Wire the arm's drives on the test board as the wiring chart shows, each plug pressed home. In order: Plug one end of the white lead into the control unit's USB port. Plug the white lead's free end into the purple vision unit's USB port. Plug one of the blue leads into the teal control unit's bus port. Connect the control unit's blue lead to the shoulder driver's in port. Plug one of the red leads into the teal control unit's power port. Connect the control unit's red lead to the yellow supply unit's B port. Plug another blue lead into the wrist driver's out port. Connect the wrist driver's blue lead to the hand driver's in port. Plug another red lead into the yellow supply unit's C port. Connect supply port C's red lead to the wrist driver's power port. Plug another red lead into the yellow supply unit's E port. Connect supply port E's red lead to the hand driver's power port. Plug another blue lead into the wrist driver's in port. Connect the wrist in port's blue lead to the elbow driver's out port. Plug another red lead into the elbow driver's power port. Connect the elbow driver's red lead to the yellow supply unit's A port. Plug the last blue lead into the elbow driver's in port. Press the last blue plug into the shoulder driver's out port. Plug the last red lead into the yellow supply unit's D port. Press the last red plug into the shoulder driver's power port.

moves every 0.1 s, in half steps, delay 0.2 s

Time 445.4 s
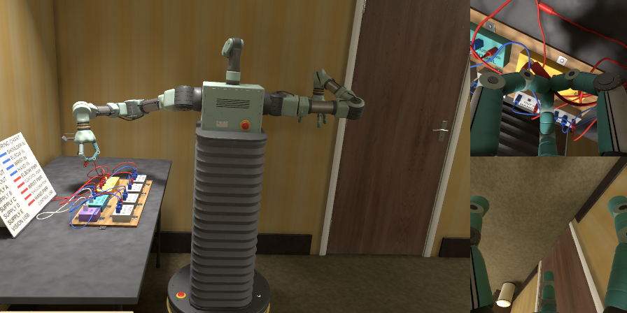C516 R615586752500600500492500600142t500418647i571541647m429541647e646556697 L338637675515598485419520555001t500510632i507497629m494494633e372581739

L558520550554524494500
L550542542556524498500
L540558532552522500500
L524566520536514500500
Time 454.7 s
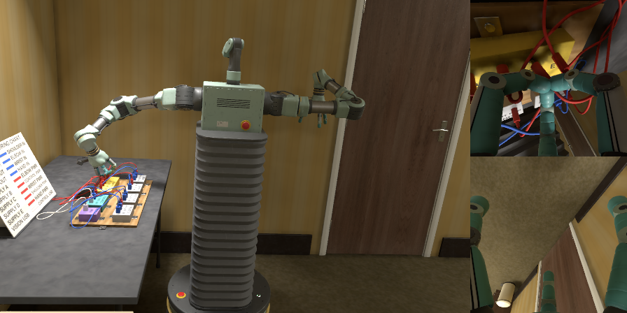C516 R615586752500600500492500600142t500418647i571541647m429541647e646556697 L355657692527584546435481574001t500510633i507498629m494494634e363578722

L494502488
L494502488
L494502490
L494502490498500502500
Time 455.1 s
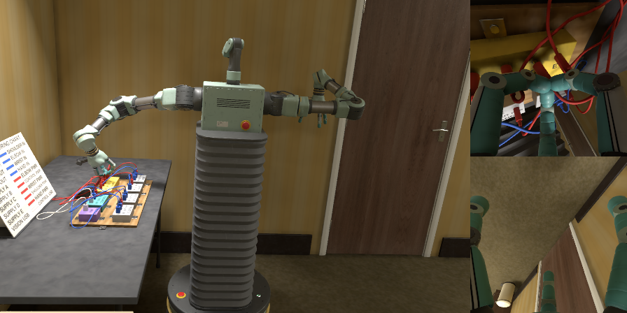C516 R615586752500600500492500600142t500418647i571541647m429541647e646556697 L355657690528584546435481574001t500510633i506498629m494494634e363578721

L496502492490500506500
L498502496478500512500
L500502500470498518500
L500502500468498520500
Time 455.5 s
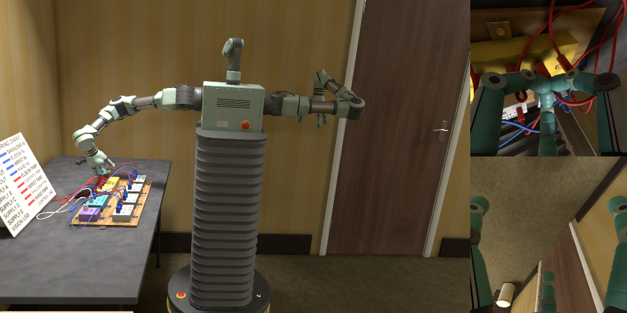C516 R615586752500600500492500600142t500418647i571541647m429541647e646556697 L354657689527585545435481574001t500510632i506498629m493494634e363578721

L498500498468500520500
L498500498470500518500
L498500498470500518500
L498500498468500518500
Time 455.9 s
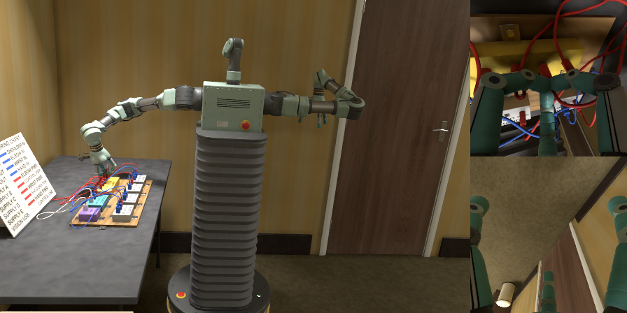C516 R615586753500600500492500600142t500418647i571541647m429541647e646556697 L354657689516595528437488577001t500510632i506498630m493494634e370581734

L500502498468500520500e566542564
L498502500470500518500
L498502500480500514500
hold
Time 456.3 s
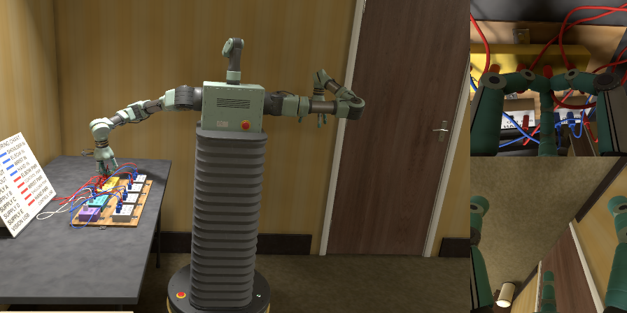C516 R615586752500600500492500600142t500418647i571541647m429541647e646556697 L354657689506599510438496578002t500510632i507498630m493494634e379587745

hold
hold
L494504494498500500500t500489493i491504493m515511487
L492504494t500489492i490504492m516512486
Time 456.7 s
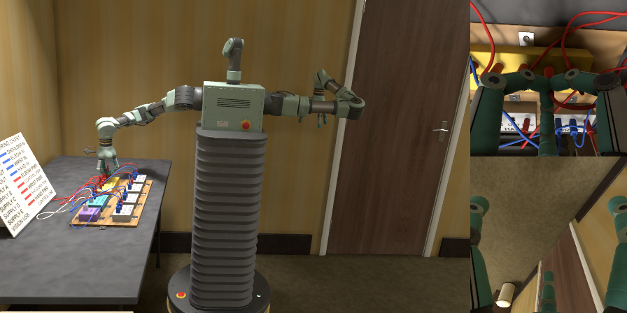C516 R615586753500600500492500600142t500418647i571541647m429541647e646556697 L354657689500600501438499579002t500510633i507497630m493494634e385590749

L492506494
L494510494
L496514496t500488492
L496518496
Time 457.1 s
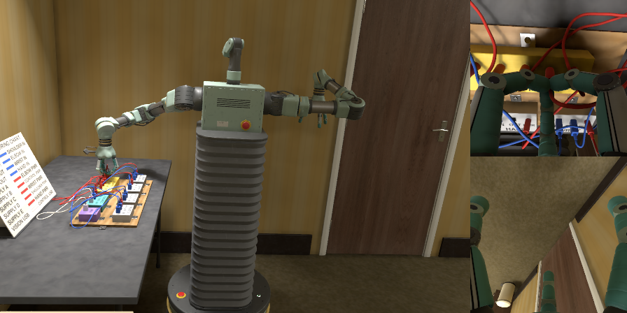C516 R615586752500600500492500600142t500418647i571541647m429541647e646556697 L353657688500600501438500579002t500510632i507497630m493493634e385590749

L494522498
L494524498
L496520498
L496522498
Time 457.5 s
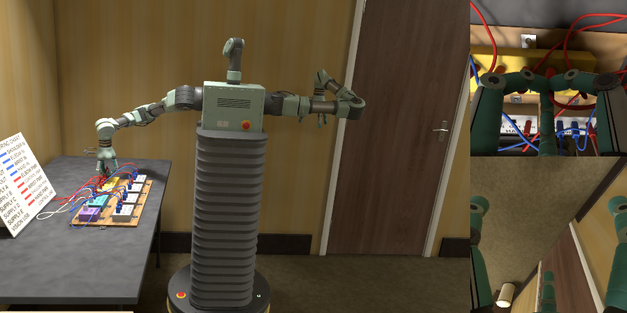C516 R615586752500600500492500600142t500418647i571541647m429541647e646556697 L353659688500600500438500578002t500509632i507497630m493493634e385591749

hold
hold
L496514498
L496506498t500489493i490505493
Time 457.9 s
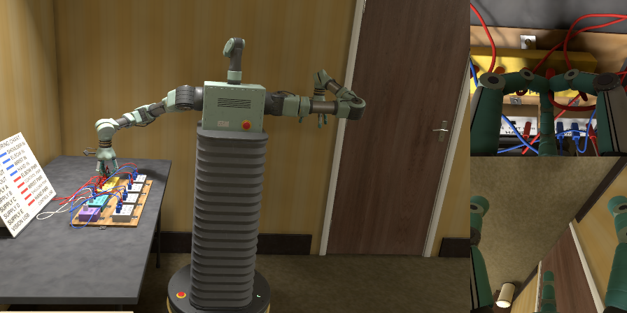C516 R616587753500600500492500600142t500418647i571541647m429541647e646556697 L353659688500600500438499579002t500509632i507497629m492493634e385591749

L496504498t500494495i495502496m511509490
Lt500504499i503497501m499502496
Lt500510501i510494503m491498498
Lt500511502i511493504m490496499
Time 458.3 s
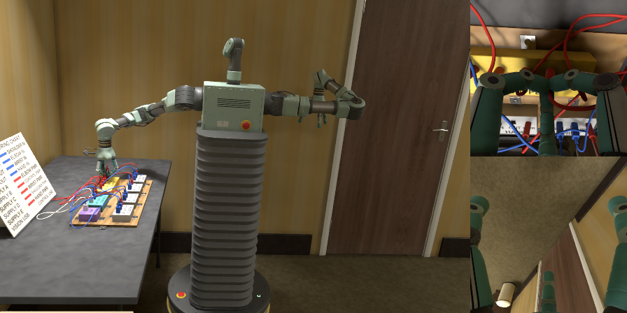C516 R615586752500600500492500600142t500418647i571541647m429541647e646556697 L353659688500600501438500579002t500509632i507497629m492493634e385591749

Lm490496501
Lt500503500m496498501
Li501499501
hold
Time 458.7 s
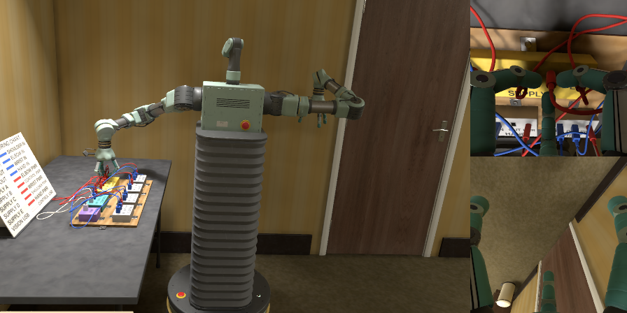C516 R615586752500600500492500600142t500418647i571541647m429541647e646556697 L353660688500600500438500579022t500520633i516491632m483490632e385591749

Lm501500500
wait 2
L500462498
L500424498e490460510
L500396498e484444510
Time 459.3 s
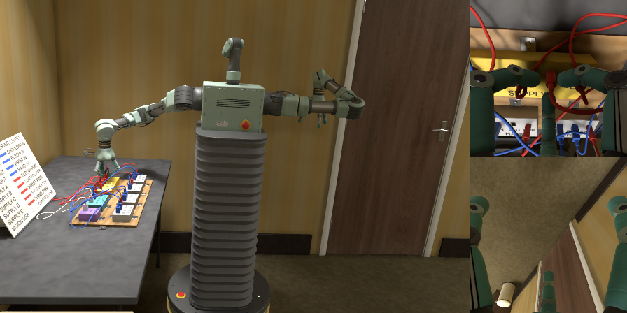C516 R615586752500600500492500600142t500418647i571541647m429541647e646556697 L353659688500600500438500579024t500520632i517490633m483490632e385591749

L500394498e484442508
L500406498e486446508
L500424498e490458504
L500454498
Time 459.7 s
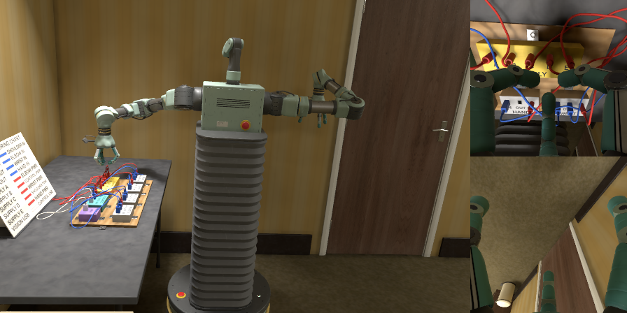C516 R615586752500600500492500600142t500418647i571541647m429541647e646556697 L353642688500600500438500579024t500520632i517490633m483490632e383583751

hold
hold
hold
hold
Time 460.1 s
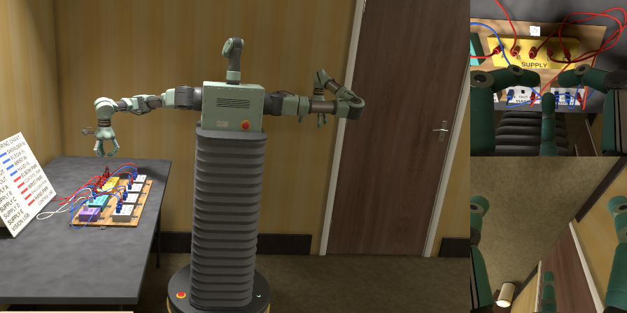C516 R615586752500600500492500600142t500418647i571541647m429541647e646556697 L353634688500600500438500579024t500520632i517490633m483490632e381577751

hold
R500502498 L500504498
R500516498e500518502 L500516498e500516502
R500534496e500538502 L500534498e500534502
R500550496e500554502 L500550498e500552502
R500556498e500558502 L500556498e502558500
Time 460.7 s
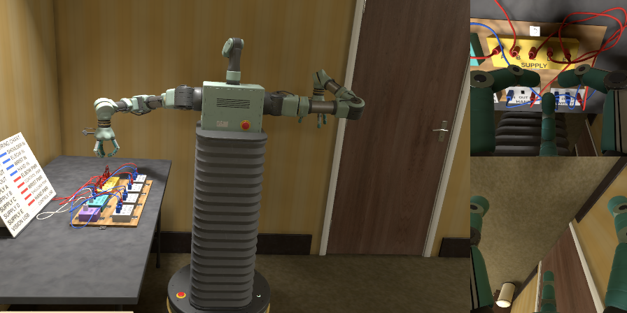C516 R615587752500600500492500600142t500418647i571541647m429541647e646557697 L353635688500600500438500579024t500520632i517490633m483490632e381578751

R500554500e500552502 L500554498e502554500
R500544498e500546504 L500544498e502546502
R500526498e500532506 L500526498e500532502
hold
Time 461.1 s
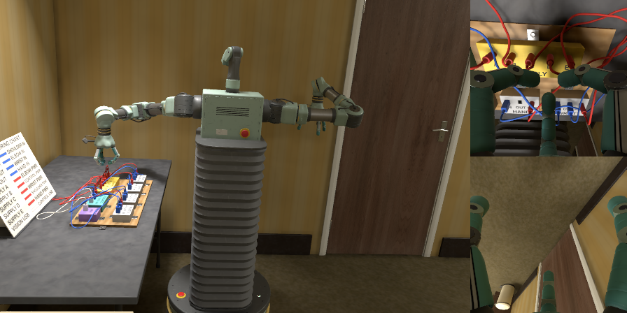C516 R615598752500600500492500600142t500418647i571541647m429541647e646567697 L353645688500600500438500579024t500520632i517490633m483490632e381588751

hold
hold
hold
hold
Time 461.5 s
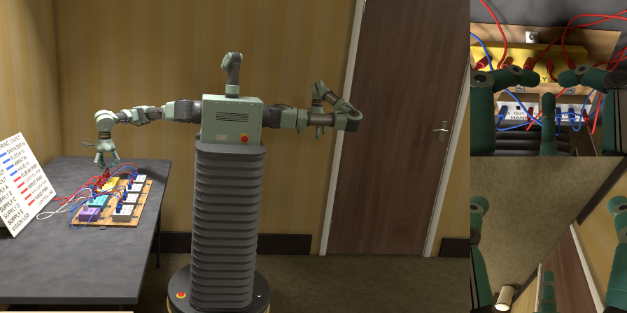C516 R615601753500600500492500600142t500418647i571541647m429541647e646571697 L353649688500600500438500579024t500520632i517490633m483490632e381591751

L500494498
L496464494
L488432484498498500500
L466422460486486500500
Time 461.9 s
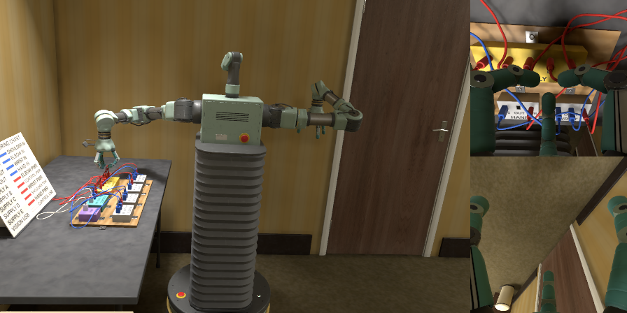C516 R615601752500600500492500600142t500418647i571541647m429541647e646571697 L353648688500600500438500579024t500520632i517490633m483490632e381591751

L446434436474476498500e474494470
L428466418462466500500e474530458
L422500412456464502500
L430546422454462506500
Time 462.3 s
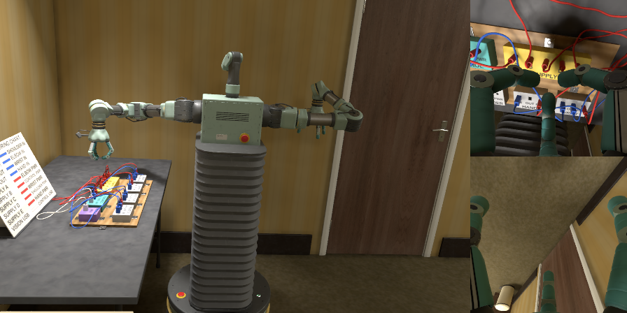C516 R615601752500600500492500600142t500418647i571541647m429541647e646571697 L346635680501599490431508572024t500520632i517490633m483490632e377586748

L444578438454462508500
L466600464456466510500
L484606484460470512500
L498596496472482508500e546588500
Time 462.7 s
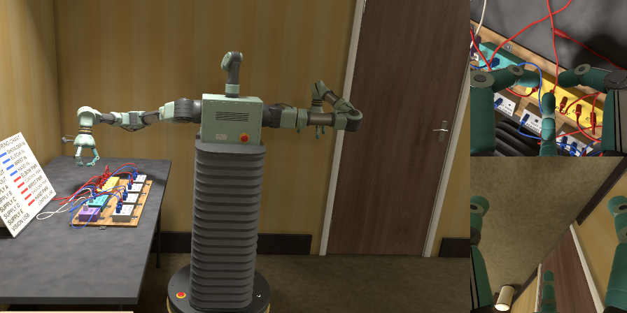C516 R615601752500600500492500600142t500418647i571541647m429541647e646571697 L333644666504593462415523548024t500520632i517490633m483490632e375598741

L502578498
L502546498
hold
L502504498
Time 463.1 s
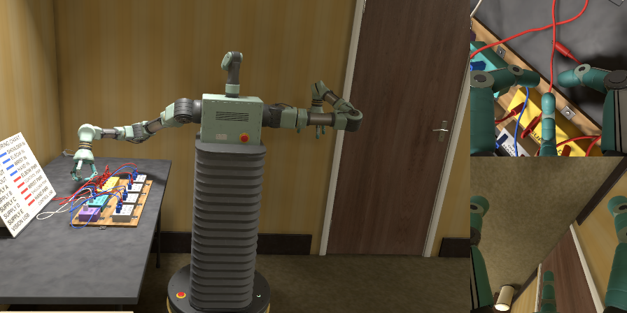C516 R615601753500600500492500600142t500418647i571541647m429541647e646571697 L332660665505586449410526535024t500520632i517490633m483490632e382614740

hold
hold
L486518490
L474538482500498500500
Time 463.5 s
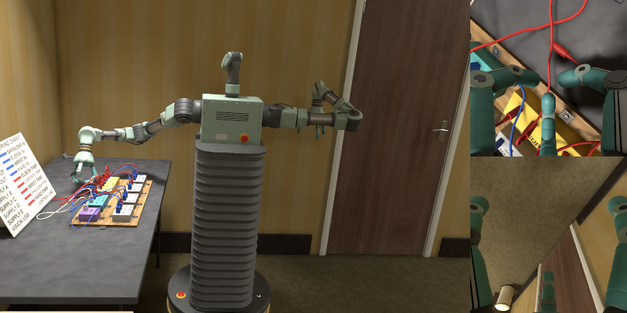C516 R615601752500600500492500600142t500418647i571541647m429541647e646571697 L333662664505586449410526535024t500520632i517490633m483490632e383615740

L468548478
L474544480
L484538486502500502500
L490532492
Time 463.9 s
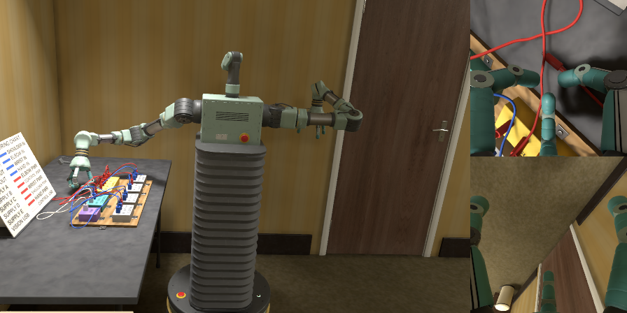C516 R615601752500600500492500600142t500418647i571541647m429541647e646571697 L328668662505586449410526534024t500520632i517490633m483490632e380617735

L496528496
L498522498
L500516498
L500510498
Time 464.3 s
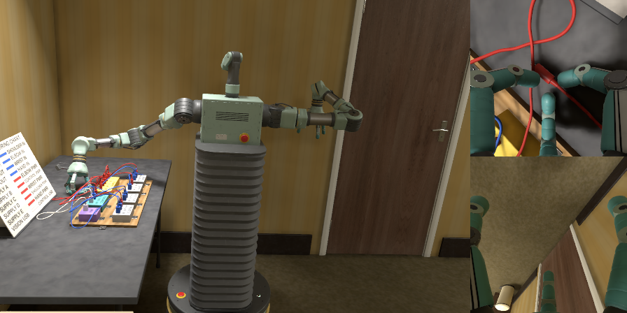C516 R615601752500600500492500600142t500418647i571541647m429541647e646571697 L326675660505586449409525534024t500520632i517490633m483490632e380619732

hold
hold
L500502498t500500501
L500502496498500498500
L500504496m499500501
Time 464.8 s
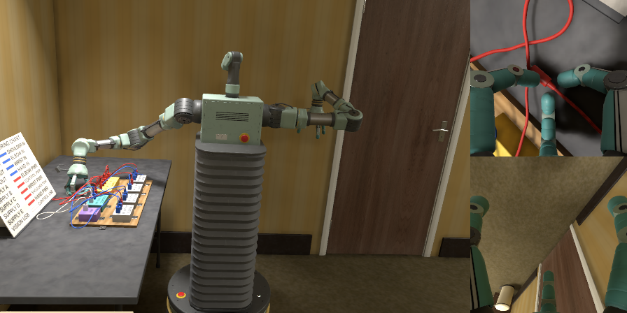C516 R615601752500600500492500600142t500418647i571541647m429541647e646571697 L326676660504586449409525534024t500520632i517490633m483490632e380620731

hold
L500504498
Lt500496501i496502500m503502501
Li495503500
Lt500496500m504503500
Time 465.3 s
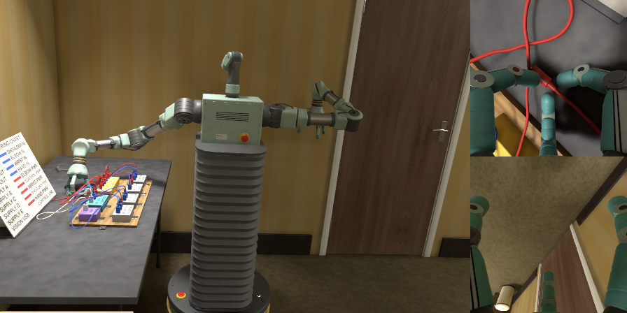C516 R615601752500600500492500600142t500418647i571541647m429541647e646571697 L326676660505586449410525534023t500519632i517490633m483490632e380620731

Lt500496500i500500499m504503500
Lt500496500m505503500
Lt500496500m504503500
Lt500495500m505503500
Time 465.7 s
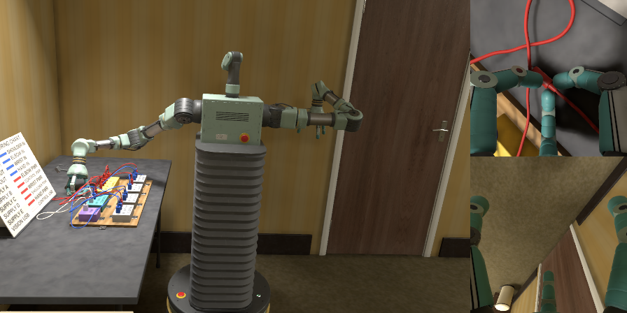C516 R615601752500600500492500600142t500418647i571541647m429541647e646571697 L326676660505585448410526534014t500514633i515492632m488493633e380620730

Lt500495500m500500499
Lt500499499i498501500m502502498
Lt500497497i495503498m505504496
Lt500497497m506505496
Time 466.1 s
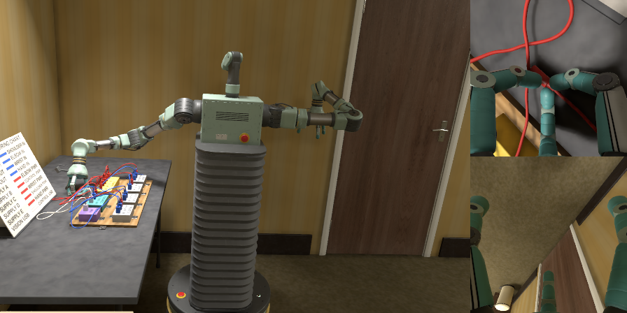C516 R615601753500600500492500600142t500418647i571541647m429541647e646571697 L326677660505585448410526534010t500510634i515491632m491493633e380620730

L500500500
hold
L498498508i496502499
L498498516
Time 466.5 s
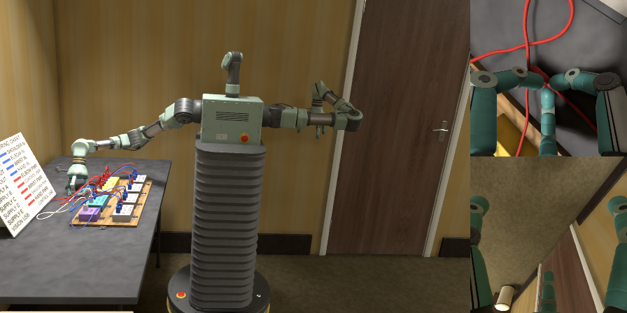C516 R615601752500600500492500600142t500418647i571541647m429541647e646571697 L326677660505585448410526534008t500510633i513493631m491494633e380620730

L498498524i498501500m504504497
L498498526t500497498i499500500m504503497
L498492526
L498484522
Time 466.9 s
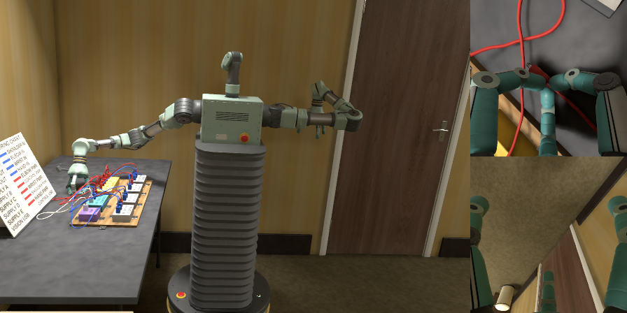C516 R615601752500600500492500600142t500418647i571541647m429541647e646571697 L326676663505586448410526534006t500510633i511494630m492494633e380620732

L498472512
L500462504
L500448500
L500442498
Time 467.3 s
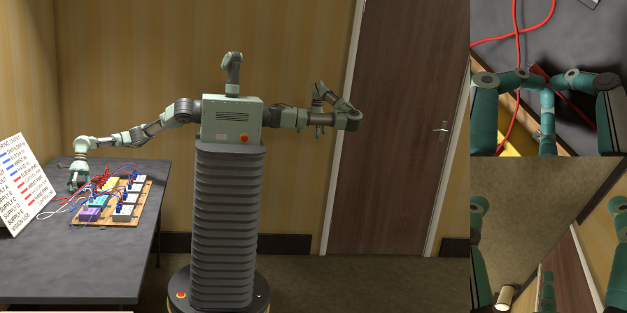C516 R615601753500600500492500600142t500418647i571541647m429541647e646571697 L325673667505586448410526534006t500510633i511493630m492494633e381618735

L500456498
hold
L502492498
hold
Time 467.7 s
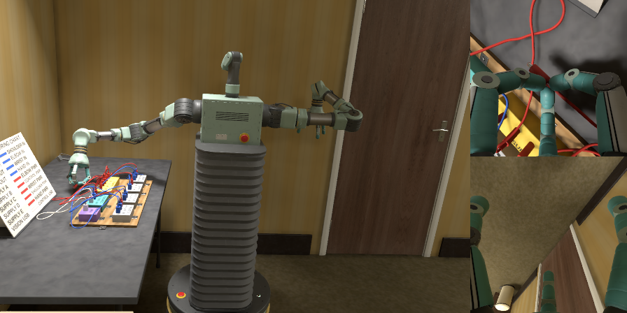C516 R615601752500600500492500600142t500418647i571541647m429541647e646571697 L325665667505586449410526534006t500510633i511493630m492494633e380613737

L500498498
L500494498t500497498i499501500m505504497
L500462498t500495497i497502499m507505495e496488504
L500426498i497502498e490468512
L500394498i497502498e484450516
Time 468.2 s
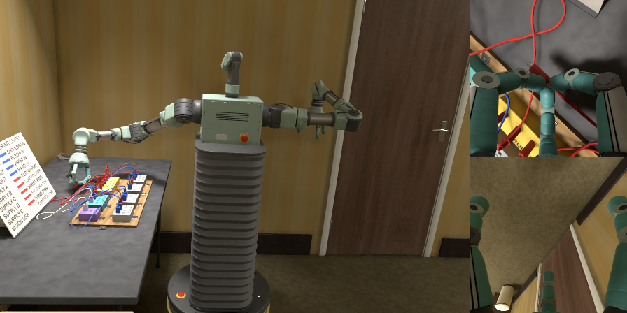C516 R615601752500600500492500600142t500418647i571541647m429541647e646571697 L325664667505586449410526534006t500510633i511493630m492494633e379613737

L502382498t500495497e482442516
L502380498t500495497m507506495e482442512
L500390498t500494497i498501500m508507494
L500406498t500494496i497501499m509508493
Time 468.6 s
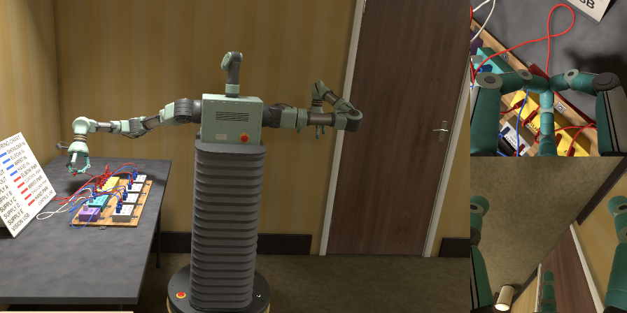C516 R615601752500600500492500600142t500418647i571541647m429541647e646571697 L325648667505586449410526534003t500509632i508495629m493493633e377605740

L500426498t500495497i499501500m507507494
L502454496i499501500
Lt500494496
L500494498
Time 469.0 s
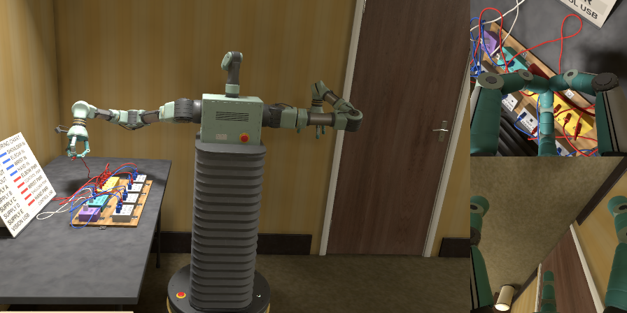C516 R615601752500600500492500600142t500418647i571541647m429541647e646571697 L325630667505586449410526534002t500509633i507496629m493493634e374596741

hold
hold
B500499500
B500491500
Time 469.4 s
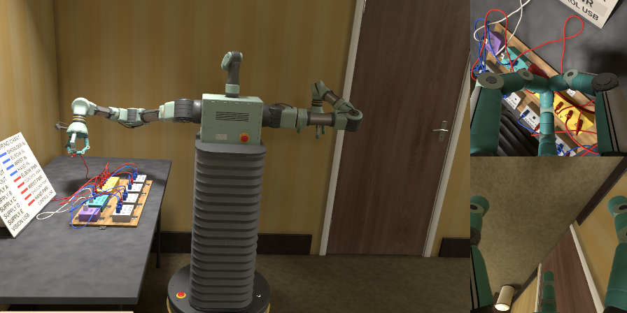C516 R615601752500600500492500600142t500418647i571541647m429541647e646571697 L325628667505586449410526534002t500509633i508496629m493493634e374594741

B500477501
B500463502
B500453502
B501448502
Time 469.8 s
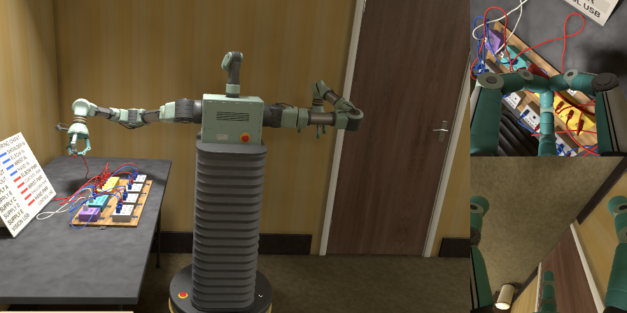C516 R617600753501600500491500600142t500418647i571541647m429541647e651571697 L328629667506586449410527534002t500509633i508496629m493493634e378594741

B501450502
B500459502
B500473501
B500488501
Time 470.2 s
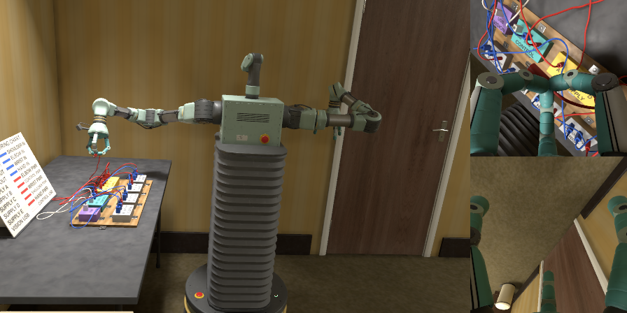C516 R641602756499600499491500600142t500418647i571541647m429541647e671571700 L352627668505586449409525533002t500508633i508496629m493493634e399594743

hold
hold
hold
hold
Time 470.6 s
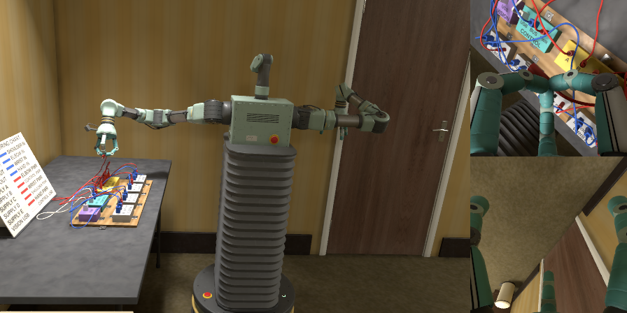C516 R647601757500600500490500600142t500418647i571541647m429541647e679571702 L358628668506586449409526533002t500508633i508496629m493493634e405594742

hold
hold
hold
hold
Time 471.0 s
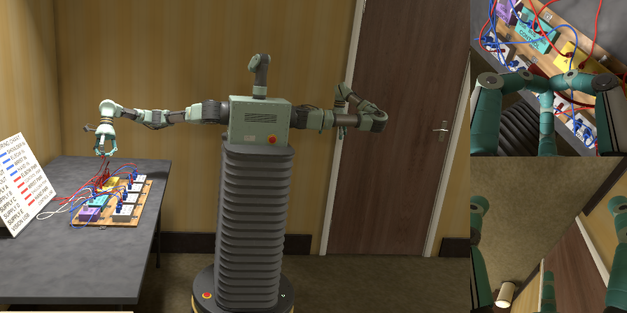C516 R646601757500600500491500600142t500418647i571541647m429541647e678571701 L358628668506586449409526533002t500508633i508496629m493493634e405594743

L518500488514510490500
L540500476528520480500
L556500468538526476500
L558502468542528476500i498501499m508508493
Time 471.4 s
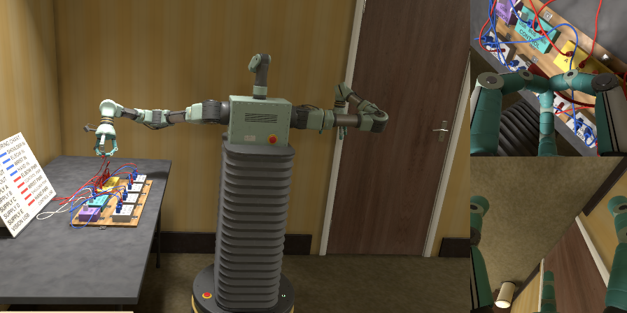C516 R646601757500600500491500600142t500418647i571541647m429541647e678571701 L359628668506586450410527535002t500509633i508496629m493493634e405594742

L556502468542528478500t500493495i497502498m509508492
L556502468542530478500t500492495i496502498m510509492
L556502468542530480500
L556504468544530482500m510509491
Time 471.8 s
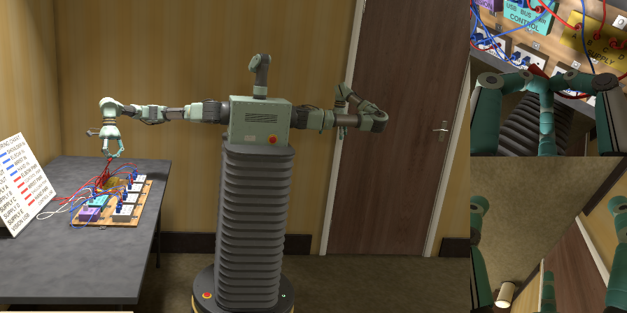C516 R646601757500600500491500600142t500418647i571541647m429541647e678571701 L369629663513595471423528557002t500509633i507496629m493493634e400586736

L554508470544530486500m511509491
L554514470544530488500
L552522472544530490500t500494496i498501499m508508493e476492424
L546530472546530490500t500493496
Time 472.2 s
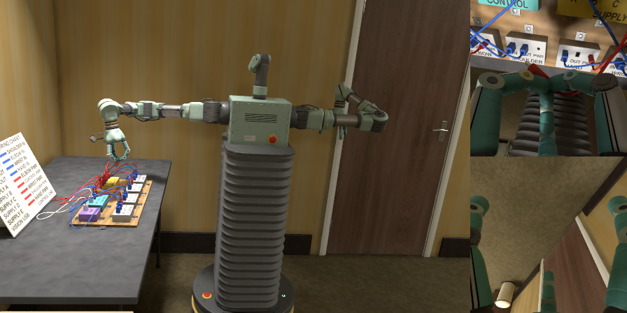C516 R646601757500600500491500600142t500418647i571541647m429541647e678571701 L379630658522597494439518577001t500508633i507496629m493493634e394580725

L538540476546530492500
L532548478546528494500
L524554484546528498500
L516558488542524500500
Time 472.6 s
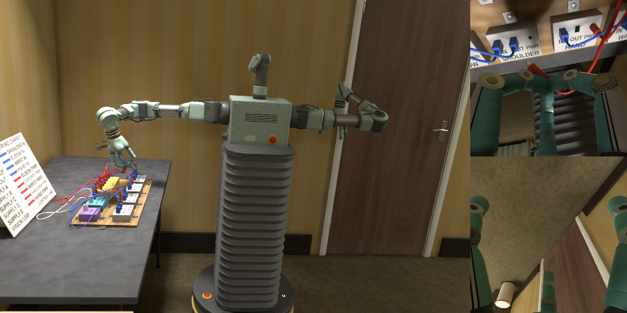C516 R646601757500600500491500600142t500418647i571541647m429541647e678571702 L388636654529594517455497590001t500508634i507496630m493493634e389578711

L508560492528516500500
L504556496512508500500
L502538498t500492495i496502498m510509492
Lt500492494i496502497m511509491
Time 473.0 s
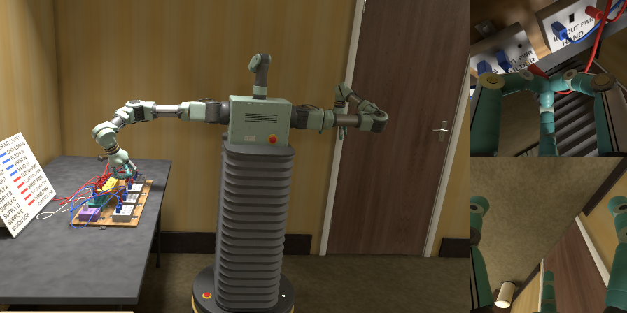C516 R646601757500600500491500600142t500418647i571541647m429541647e678571702 L392646652535587536469474591001t500508634i507496630m493493634e388578696

Li496502498m510509492
Lt500493495i498501498m509508492
Li498501499
L500500498
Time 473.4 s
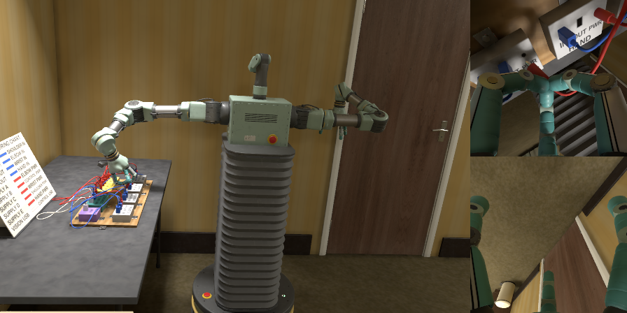C516 R646601757500600500491500600142t500418647i571541647m429541647e678571702 L392651652535586537470473592001t500508634i507496630m494493635e388578695

L500508498504498494500
L498518498506498488500
L496520498506498488500
L496516498504498492500
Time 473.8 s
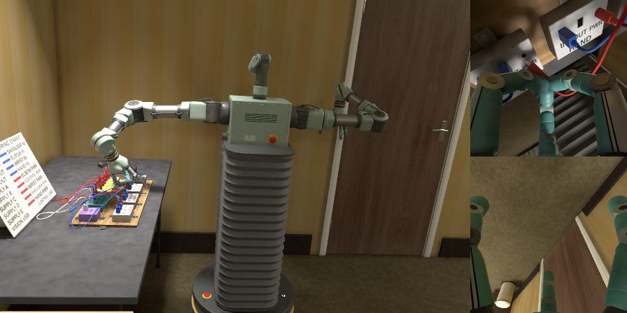C516 R646601757500600500491500600142t500418647i571541647m429541647e678571702 L392652652537585538469473591001t500508634i507496630m494493635e388578694

L500510498
L506508498500500498500
L508506498
L508504498
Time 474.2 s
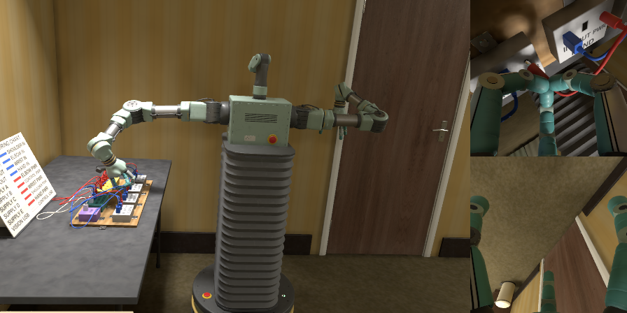C516 R646601757500600500491500600142t500418647i571541647m429541647e678571702 L391655652540582540467472590001t500508634i507496630m494493635e388578689

L506504498
L506504498
L506506500
L502504500
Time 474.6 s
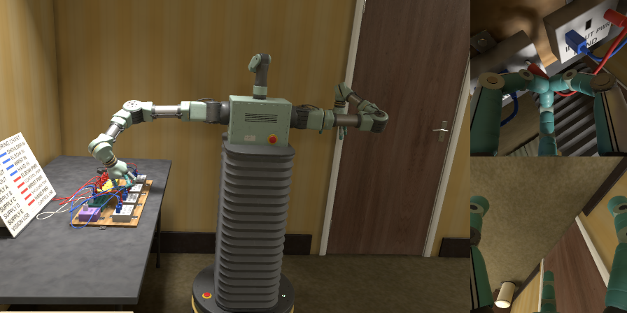C516 R646601757500600500491500600142t500418647i571541647m429541647e678571702 L392657652541582540467473590001t500508634i507496630m494493635e388578688

L498502498
L492500494i496502498m510509492
L490500490t500492494i496502497m510509491
L488500488t500491494i495503497m511510490
